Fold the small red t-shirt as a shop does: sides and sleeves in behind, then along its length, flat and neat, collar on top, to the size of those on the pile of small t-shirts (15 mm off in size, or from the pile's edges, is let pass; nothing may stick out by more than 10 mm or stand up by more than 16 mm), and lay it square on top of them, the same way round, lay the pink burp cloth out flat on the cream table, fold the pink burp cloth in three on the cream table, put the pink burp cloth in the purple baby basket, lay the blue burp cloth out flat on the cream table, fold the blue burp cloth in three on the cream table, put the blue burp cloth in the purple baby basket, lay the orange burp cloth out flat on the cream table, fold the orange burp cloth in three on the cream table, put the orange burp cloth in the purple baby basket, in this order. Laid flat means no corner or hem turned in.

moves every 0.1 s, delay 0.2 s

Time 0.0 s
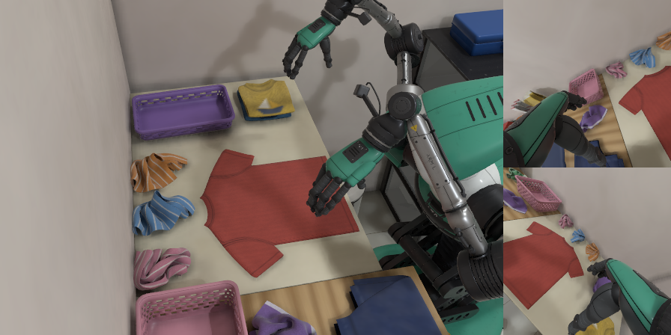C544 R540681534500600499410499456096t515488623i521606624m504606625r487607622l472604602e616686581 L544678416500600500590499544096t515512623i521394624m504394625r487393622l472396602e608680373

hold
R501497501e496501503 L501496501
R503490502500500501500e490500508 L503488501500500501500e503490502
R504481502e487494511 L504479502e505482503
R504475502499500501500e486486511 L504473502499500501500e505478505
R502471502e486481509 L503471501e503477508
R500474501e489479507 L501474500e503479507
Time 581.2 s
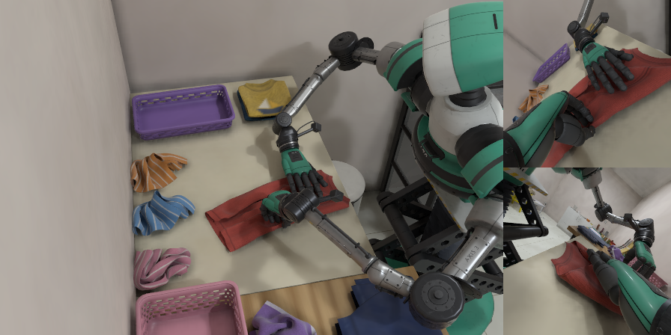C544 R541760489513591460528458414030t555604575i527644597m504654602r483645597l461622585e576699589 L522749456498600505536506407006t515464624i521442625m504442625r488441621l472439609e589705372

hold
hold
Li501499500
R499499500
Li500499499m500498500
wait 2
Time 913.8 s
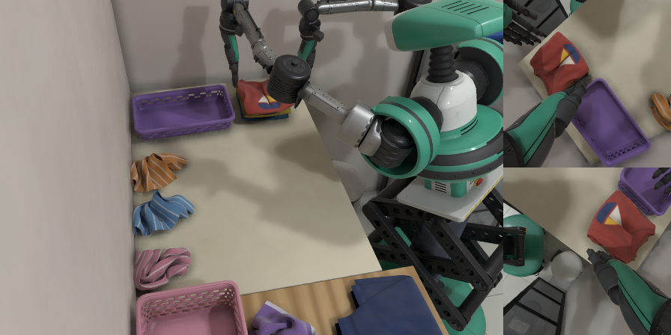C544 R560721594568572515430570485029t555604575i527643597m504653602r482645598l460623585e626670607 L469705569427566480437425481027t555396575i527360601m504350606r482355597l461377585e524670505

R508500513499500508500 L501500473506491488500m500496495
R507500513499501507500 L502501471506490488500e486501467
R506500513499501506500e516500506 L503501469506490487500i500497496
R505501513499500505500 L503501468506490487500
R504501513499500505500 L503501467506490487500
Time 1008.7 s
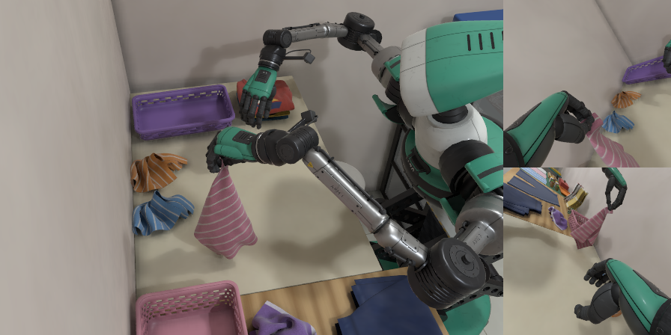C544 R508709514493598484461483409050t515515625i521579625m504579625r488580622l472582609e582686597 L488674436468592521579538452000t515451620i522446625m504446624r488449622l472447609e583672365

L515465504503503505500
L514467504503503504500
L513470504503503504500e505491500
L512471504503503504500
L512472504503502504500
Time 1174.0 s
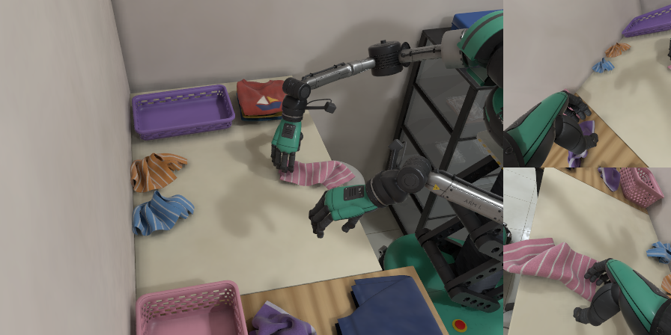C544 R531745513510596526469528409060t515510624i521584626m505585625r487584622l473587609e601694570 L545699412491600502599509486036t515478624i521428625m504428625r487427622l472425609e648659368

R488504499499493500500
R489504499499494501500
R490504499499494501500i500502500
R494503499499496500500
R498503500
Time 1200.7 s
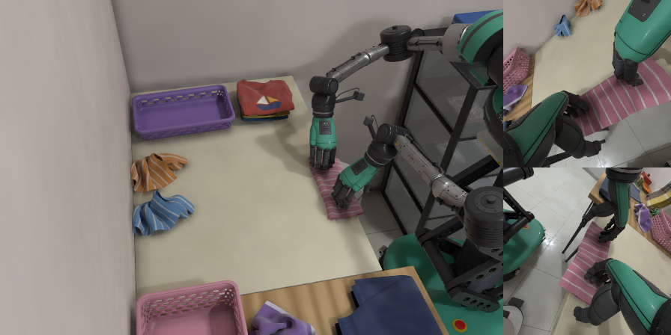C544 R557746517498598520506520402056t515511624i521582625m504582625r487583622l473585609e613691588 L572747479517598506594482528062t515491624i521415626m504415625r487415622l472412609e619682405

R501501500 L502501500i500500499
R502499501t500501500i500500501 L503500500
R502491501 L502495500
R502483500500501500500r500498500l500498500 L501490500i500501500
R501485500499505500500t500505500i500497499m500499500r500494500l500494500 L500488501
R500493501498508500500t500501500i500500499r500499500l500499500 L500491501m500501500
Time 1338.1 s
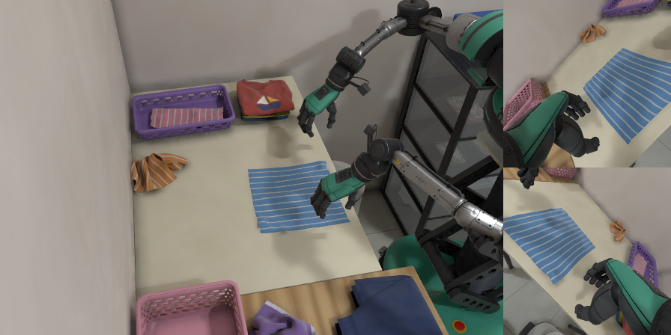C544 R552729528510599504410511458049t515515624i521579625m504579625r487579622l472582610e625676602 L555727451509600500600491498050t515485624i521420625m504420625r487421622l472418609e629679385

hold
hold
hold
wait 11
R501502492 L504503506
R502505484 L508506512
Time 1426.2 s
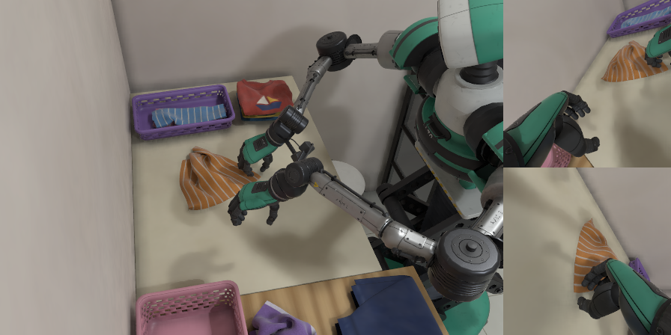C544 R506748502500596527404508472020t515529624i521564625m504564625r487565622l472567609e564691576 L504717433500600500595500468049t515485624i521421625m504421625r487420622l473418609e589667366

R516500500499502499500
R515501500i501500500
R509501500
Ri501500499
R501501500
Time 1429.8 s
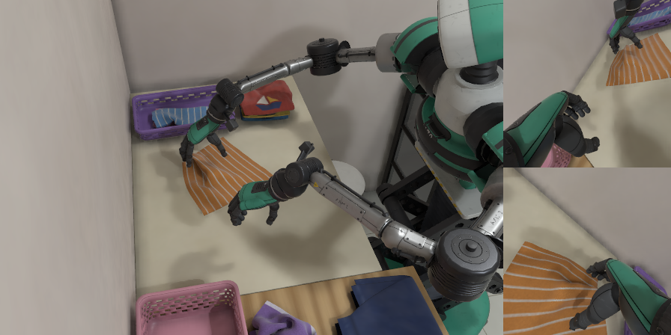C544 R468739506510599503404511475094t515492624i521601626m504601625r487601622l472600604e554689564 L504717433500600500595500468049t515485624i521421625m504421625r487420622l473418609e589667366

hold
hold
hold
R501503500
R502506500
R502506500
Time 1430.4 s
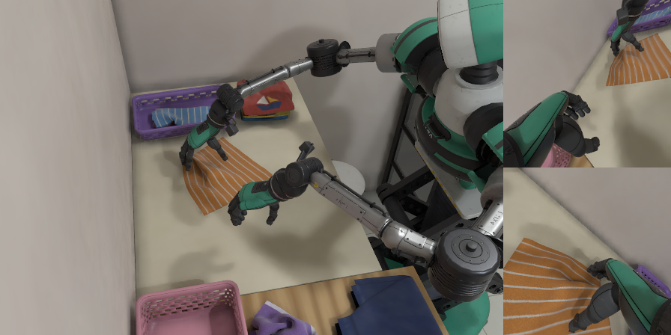C544 R468743506510599503404510475096t515491624i521603625m504603625r488604622l472602603e554689564 L504717433500600500595500468049t515485624i521421625m504421625r487420622l473418609e589667366

R501505500
R500504500
R500503500
hold
hold
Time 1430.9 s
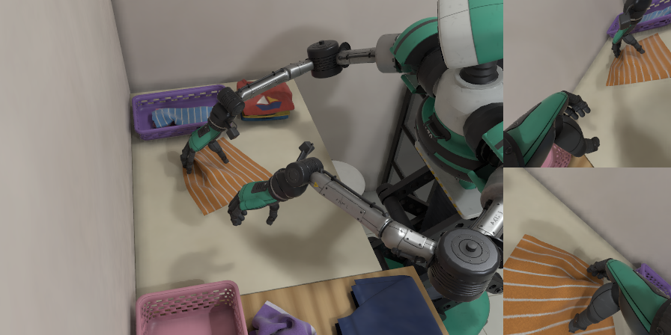C544 R468746506510599503404510475096t515491624i521603625m504603625r488604622l472602603e555690563 L504717433500600500595500468049t515485624i521421625m504421625r487420622l473418609e589667366

hold
R500501500
hold
R501501500
Rm501500500
Rm501500500
hold
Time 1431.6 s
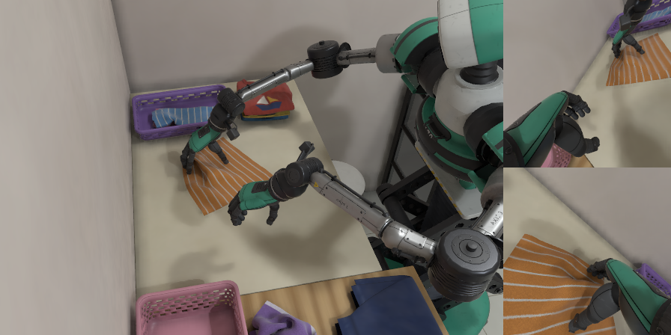C544 R468746506510600503404510475096t515491624i521603625m504604625r488604622l472602603e555691563 L504717433500600500595500468049t515485624i521421625m504421625r487420622l473418609e589667366

R500501500
R498501500500498499500
R495501500500497499500
R494501500500497499500
R493501500500496500500m500501501
R493501500500496500500
R492501500499496499500m500502501
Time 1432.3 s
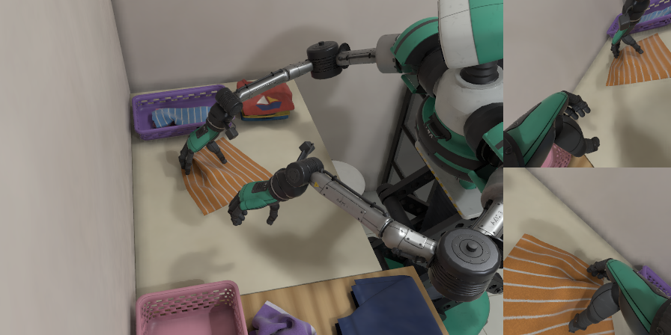C544 R467746506510599503405510472096t515491624i521603625m504602625r488604622l472602603e554690562 L504717433500600500595500468049t515485624i521421625m504421625r487420622l473418609e589667366

R491501501499495499500
R491502501500495499500m500503500
R491502501500494499500
R490502501500494499500
R489502502500494499500
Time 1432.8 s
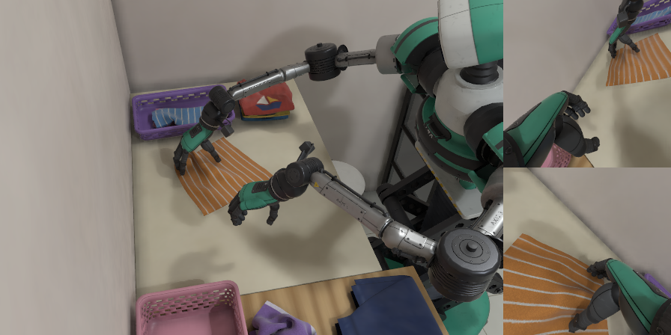C544 R462746507509600503407510464096t515491624i521603625m504602626r488604622l472602603e552690559 L504717433500600500595500468049t515485624i521421625m504421625r487420622l473418609e589667366

R489502502500494499500m499503500
R489503502500494499500
R490503502500494500500
R491503502500495500500
R492503502501496499500m500502500
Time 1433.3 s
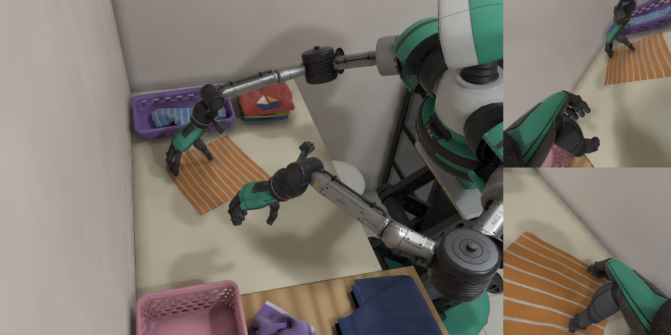C544 R456746507509600504412510454096t515491624i521603625m504604625r488604622l472602603e550689552 L504717433500600500595500468049t515485624i521421625m504421625r487420622l473418609e589667366

R492503501501496499500
R493503501500496499500
R493503502500496499500
R495503501500497499500m500501500
R497503501
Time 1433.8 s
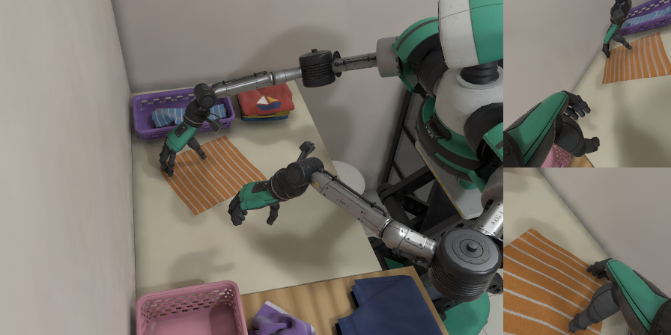C544 R452746508508600505415509447096t515491624i521603625m504604625r488604622l472602603e547687546 L504717433500600500595500468049t515485624i521421625m504421625r487420622l473418609e589667366

hold
hold
hold
R501495500i500499500m499500500r500499500 L501502509500499500500
R502488500t500502500i500498500r500497500 L502503518500498499500
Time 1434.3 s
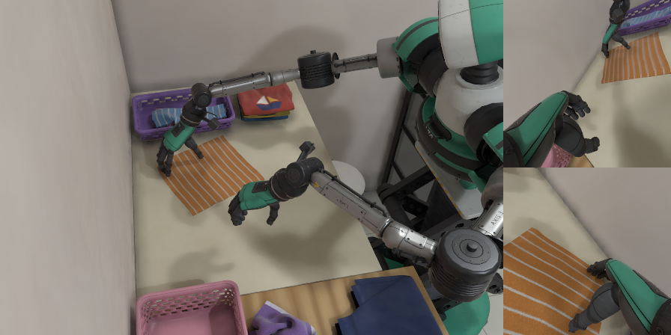C544 R450746508507600505417509445096t515491624i521603625m504603625r488604622l472602603e546686542 L504717433500600500595500468049t515485624i521421625m504421625r487420622l473418609e589667366

R502484501m500498500r500498500l500499501 L502504523499498499500
R503485502500499499500t500503500i500497500m500497500r500498500l500501500 L503504523499498499500
R506489502t500504501i500497501m500498500r500495500l500496502 L504505524500497499500
R508492504501499499500t500509501i500494501m500497500r500496500l500496502 L504506525500497499500
R511494508t500503500i500497500m500495500l500499501 L503507527500497499500e486500517
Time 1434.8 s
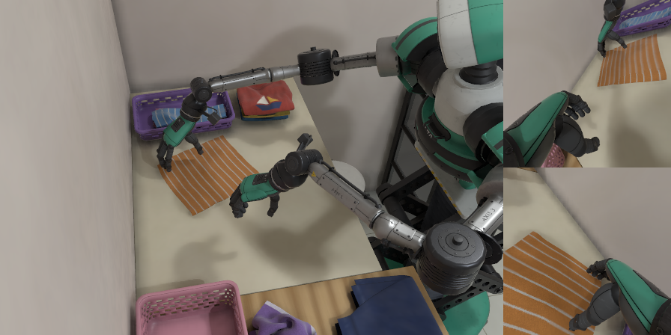C544 R451741509508599506417510445093t515493624i521601625m504602625r488601621l472602604e546685545 L505718442501600499596498471049t515485624i521421625m504421625r487420622l473418609e584668370

R514494511500499500500t500505500i500497500m500498500r500497500l500496502 L502507528499497499500
R518494514500498500500t500499499m500498500l500501500e512500530 L503508530499497498500
R521495516t500503500i500496500m500495500r500495500l500497502 L504509532500497498500
R522495517500498499500i500496500l500496502 L503509533500496499500
R523497518500498499500t500505500i500496500m500495500r500495500 L503509533500496499500
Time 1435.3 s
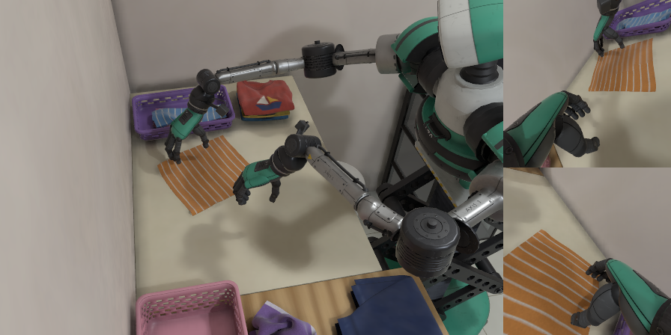C544 R457738513509599507419511443081t515500625i521595626m504598625r488595621l472597606e550686557 L507722456504600499597496476049t515485624i521421625m504421625r487420622l473418609e577668380

R523497517500498499500i500496500m500495500 L503510534500496498500
R522499515t500505500i500498500m500498500r500495500l500495502 L503511534499495498500e487502531
R520500514500499499500t500501500m500498500r500498500l500499500 L503511533499495498500
R519501513t500504500i500496500m500495500r500496500l500496501 L503510532500496499500
R519503512500499500500l500497500 L502511530500496499500
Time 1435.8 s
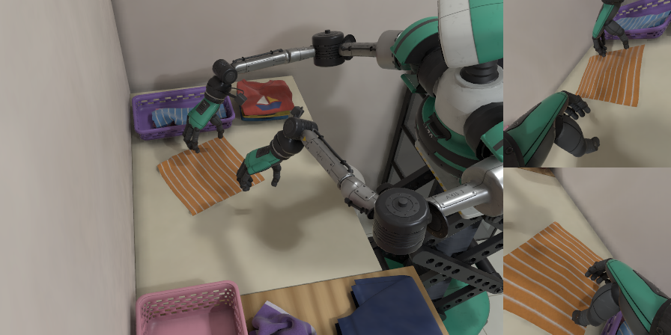C544 R469737522509599507420512441069t515505624i521589626m504590625r488589621l472592608e559686572 L508728474508600499598492484049t515485624i521421625m504421625r487420622l473418609e569671395

R518503511500498500500t500504500i500496500m500495500r499496500l500498500 L501511528500496499500
R516504510t500502500i500499500m500499500l500500499 L501511526500496499500
R515505509t500508500i500496500m500498500r500496500l499499499 L501511523500497499500
R514505509t500501500i500498500m500498500r500498500l499506498 L500512520500497499500
R514505508500499500500t500502500m500499500r500497500l499501498 L499513518
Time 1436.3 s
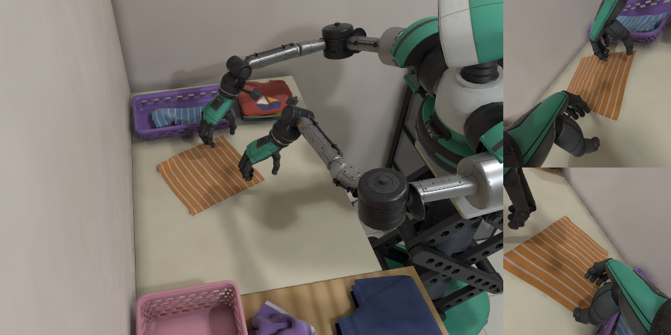C544 R479738529509599507422512439060t515510624i521585626m504585625r487584621l473583611e567685581 L509734490511599499599489492049t515485624i521421625m504421625r487420622l473418609e565674411

R513505508t500508499i500495500m500496500l499501498 L498514517500498500500
R512506507501499499500t500502500i500497500m500496500l499502499 L499514515e502514518
R508503504t500507500i500495500m500497500l500500499 L500509509e502512510
R503501501t500497500i500499500
hold
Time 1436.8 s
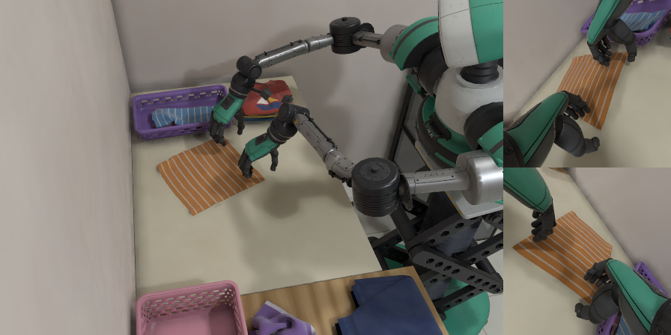C544 R486741533509599508422512438048t515518624i521580626m504581625r487580621l472583610e573684587 L508741499513599499599487496049t515485624i521421625m504421625r487420622l473418609e565679422

Ri500501500
hold
hold
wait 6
R500503500 L500503500
R500507500 L500507500
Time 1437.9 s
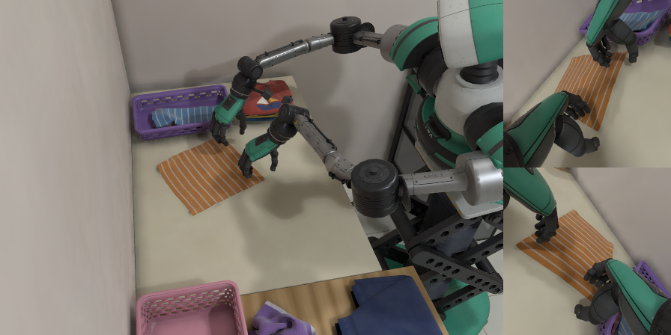C544 R487742533510599508422513438050t515515624i521579626m504580625r487580621l473582609e573684587 L508742500512599500599488496049t515485624i521421625m504421625r487420622l473418609e565681423

R501509500 L500510500
R501508500 L500509500
R500507500 L500508500
R500506500 L500506500e502508501
R500505500 L500504500e503510501
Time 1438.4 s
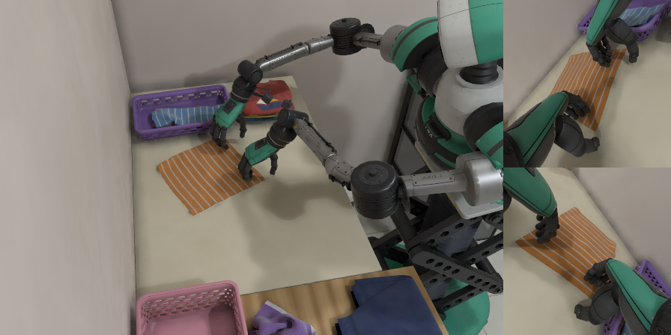C544 R487746533510599508423513438050t515515624i521579626m504580625r487580621l473582609e573685587 L508746500512599500599488496049t515485624i521421625m504421625r487420622l473418609e566682423

L501503500e502508501
R500500500 Le501504500
R501500500
L500500500
hold
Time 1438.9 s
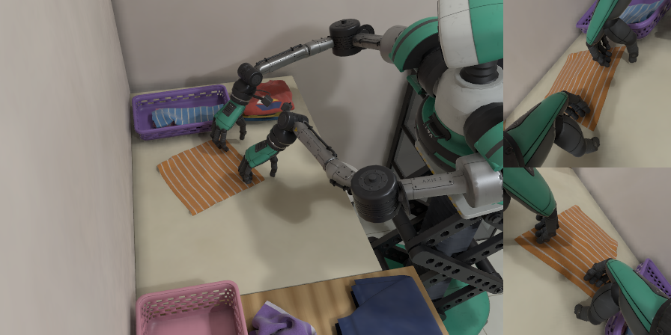C544 R487747533510599508422513438050t515515624i521579626m504580625r487580621l473582609e573685586 L508748500512599500599488496049t515485624i521421625m504421625r487420622l473418609e567686424

hold
R500500500 L500500500
R500501500 L500501500
R500501500
hold
Ri500501500 L500500500
hold
R500501500500500500500
L500501500
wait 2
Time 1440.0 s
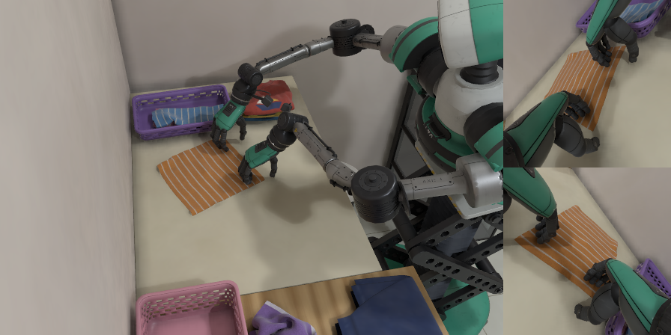C544 R487748533510599508422512438049t515515624i521579625m504580625r487580621l473582609e573685587 L508748500512599500599488496049t515485624i521421625m504421625r487420622l473418609e567686424

R505501498500501500500 L504501497500501500500
R510500496500502500500i500502500e505494506 L507501494500502500500m500499500
R512500495500503500500 L509501492500502500500
R512500494500503500500 L509501492500503499500i499499501
R513501495501503500500 L509501492500503499500
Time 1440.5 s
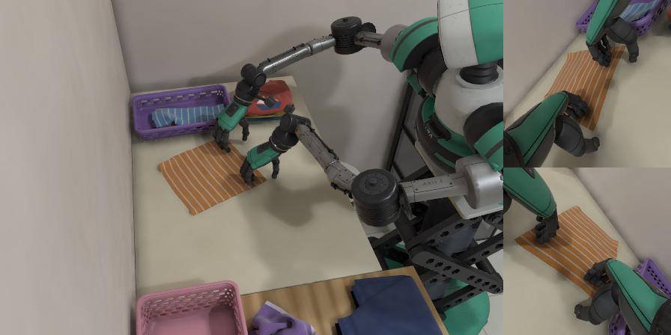C544 R489748532509599507421512440050t515515624i521580625m504580625r487580621l473582609e574684588 L510748499512599500599488494050t515485624i521421625m504421625r487420622l473418609e567687421

R513501494501503500500i500499500 L510501491500503499500
R514500494500503499500 L511502490499504499500i500501500
R515500493500504499500 L511502490499504499500
R516501493500504500500 L512502490500504499500i500502500
R516501493500504500500 L512502489500504499500
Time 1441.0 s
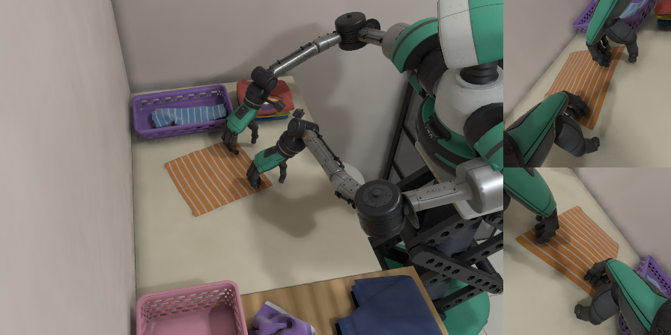C544 R497748529510599507418512444050t515515624i521580625m504580625r487580621l473582609e577682591 L515748494512599499599488488051t515485624i521420626m504420625r487420622l473418609e567687414

R517500492500504500500 L513502488499504500500
R518500492501504500500 L513502488499504499500
R518500492500504499500 L513502489499505499500e503497484
R518501492500505499500 L514502488500505499500i500501499
R518501491500505500500 L514502488500504499500
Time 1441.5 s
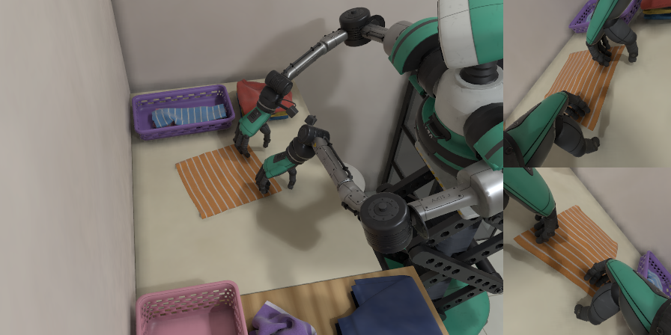C544 R506748525510599506414512451050t515515624i521580625m504580625r487580621l473582609e581680593 L521748489511599498597489481050t515485624i521420626m504420625r487420622l473418609e569688406

R519501491500504500500 L514501488499504499500
R519500492501504500500 L513501489499505499500
R518500492501504499500i500499500 L513501489500505499500
R517501491500504499500 L512501489500504499500m500501501
R517501492500504500500 L512501489500504499500i501500501
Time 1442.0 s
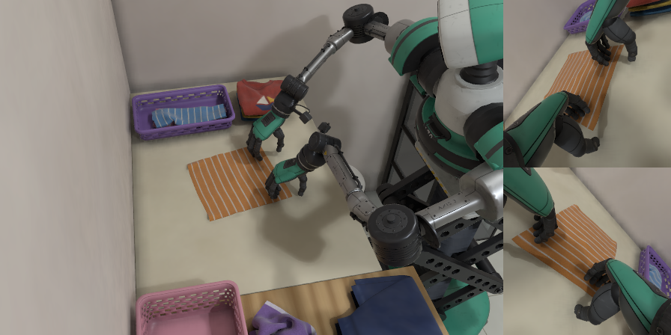C544 R516748521510599505410512458050t515515624i521579625m504580625r487580621l473582609e584678595 L528748483511599497595489472050t515485624i521421625m504420625r487420622l473418609e571687397

R516501493500504500500 L512501490500504499500
R515501493500504499500 L511501491500504499500
R514501493501504499500 L510502492499504499500
R514501493501503500500 L510502492499503499500i499500500m499500500
R513501493500503500500i501501500 L509502492499503499500
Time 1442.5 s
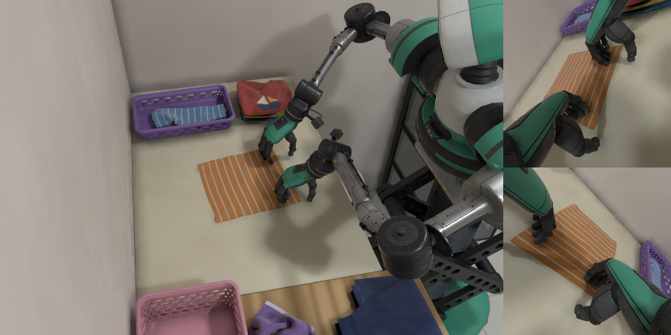C544 R524748517511599504407512465049t515515624i521579625m504580625r487580621l473582609e586678596 L534748478511599496593489465049t515485624i522421626m504421626r487420622l473418609e575687390

R512501494500503499500 L509502492500503499500e504496491
R512501494500503499500 L509502492500503499500
R511501495i500500501 L508502493500503499500
R507501497500501500500 L505502496
hold
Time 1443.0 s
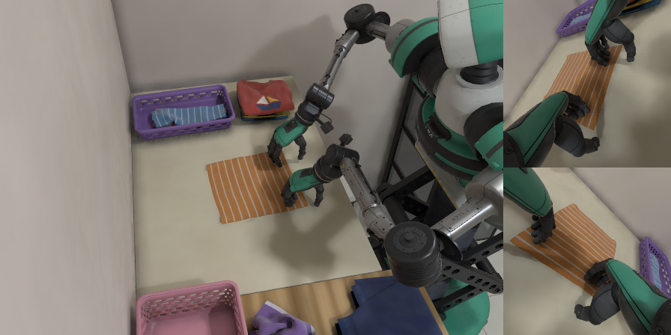C544 R531748514511599503405512471050t515515624i521580625m504580625r487580621l473582609e586679596 L539748475511599496591489460050t515485624i521421626m503421625r487420622l473418609e577685385

Li500500499m501499500
R500501500 L500502499
R500500500i500499500 L500500499i501500500
R500495500 L500492499499498500500
R499489501 L500484500499496500500
R498486503500497500500i500500499 L500482502500492500500
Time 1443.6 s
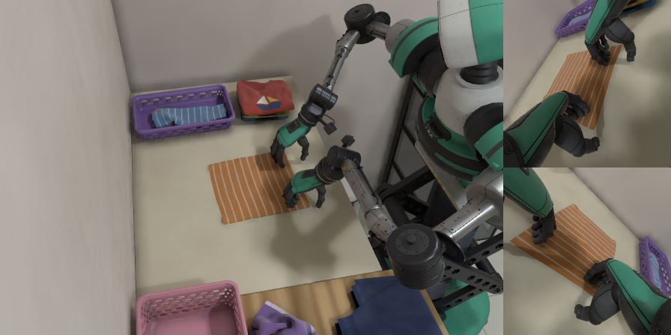C544 R533747513511599503405512471050t515515624i521579626m504580625r487580621l473582609e586679596 L540748474511599495591488459050t515485624i521420625m504420625r487420622l473418609e578685383

R497486506500494500500 L499486502500488501500m500501500
R493488511500493500500 L498490504500486501500
R490490514500493501500 L498493506500486501500
R489493516500494501500 L498496506500488500500
R490496515499495501500 L498498505500490500500
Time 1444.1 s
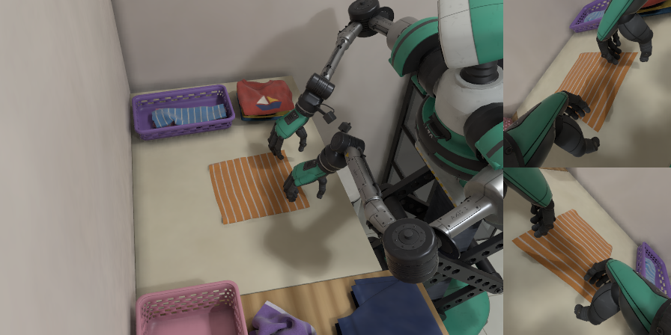C544 R530741517511599504407512464050t515515624i521579625m504580625r487580621l473582609e588674598 L539741475511599497597489477050t515485624i522421625m504421625r487420622l473418609e576684386

R494498509 L499499503500494501500
R498500504500499500500
L501500500500500500500
hold
hold
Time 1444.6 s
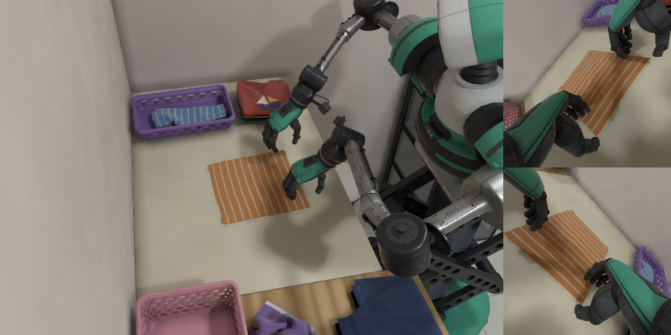C544 R527740522509599504410510458050t515515624i521579625m504580625r487580621l473582609e591670599 L538740477510599499599490489050t515485624i522421625m504421625r487420622l473418609e574685390

hold
hold
R501500499 L500500500
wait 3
R499500500
R498500500 L499500500e499496500 B499500500
R497499500 L497500500 B497500500
R497499499 L496499499 B496500500
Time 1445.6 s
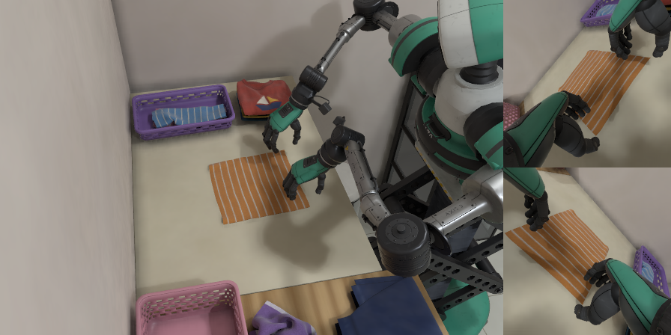C544 R527740522509599504410510458050t515515624i521579625m504580625r487580621l473582609e591670599 L538740477510599499599490489050t515485624i522421625m504421625r487420622l473418609e574685390

R496499499 L496499499 B495500500
R494500499 L493499499 B494500500
R492500499 L491500499 B492500500
R491500499 L491499499 B491500501
R491499498 L491499498 B490500501
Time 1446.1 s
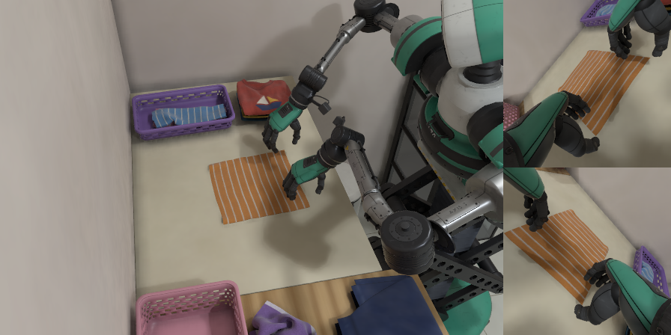C544 R526740522509599505410510458050t515515624i521579625m504580625r487580621l473582609e592671599 L538740477510599499599490489050t515485624i522421625m504421625r487420622l473418609e576684391

R490499498 L489499498 B489500500
R488500498 L488500498 B488500500
R487500498 L487500498 B487500500
R486499498 L487500498 B486500500
R486499498 L486499498 B485500501
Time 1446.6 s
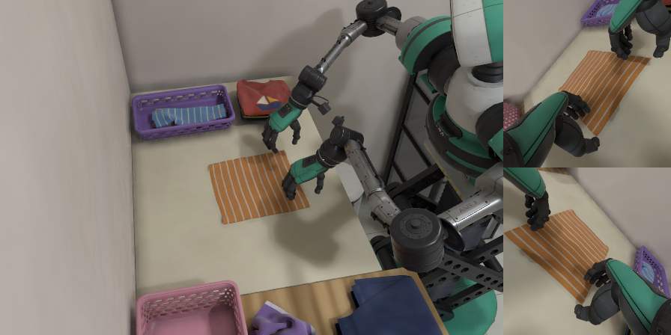C544 R526740522509599505410510458050t515515624i521579625m504580625r487580621l473582609e594675598 L538740477510599499599490489050t515485624i522421625m504421625r487420622l473418609e581684392

R486499498 L485499497 B484500501
R485500498500501500500 L484499497 B484500500
R484500498 L484499497e497496502 B484500500
R483500497e489505493 L483500497e497495503 B483501501
R483500497 L483500497 B482501501
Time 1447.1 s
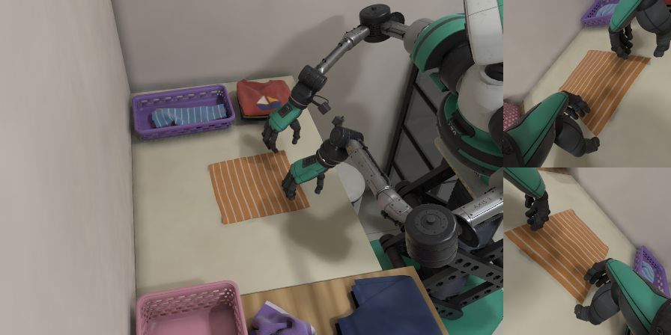C544 R526740522509599505410511459050t515515624i521579625m504580625r487580621l473582609e597679597 L538740477510599499599489489050t515485624i522421625m504421625r487420622l473418609e588684395

R484498497500500500500 L483498497 B483500500
R485499497 L484499498 B483500500
R482500498 L482500498 B483500500
R482500498 L483500497 B483500501
R484499497 L484499497 B483500501
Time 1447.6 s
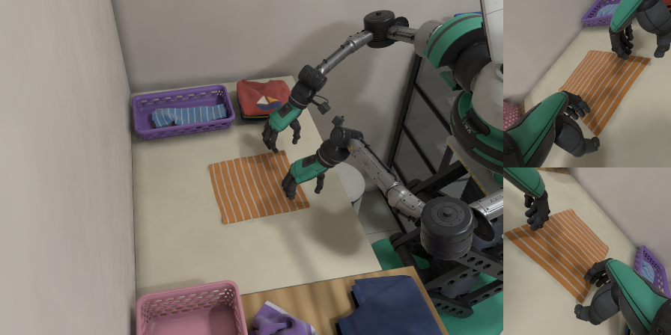C544 R526740521510599505410511459050t515515624i521579625m504580625r487580621l473582609e600683594 L538740477511599499599489489050t515485624i522421625m504421625r487420622l473418609e596682398

R485500497 L484499497 B483500500
R485500498 L484499497 B484500500
R485500498 L485500498 B485500501
R486500498499500500500 L485500498 B485500501
R487500498 L486500497 B486500500
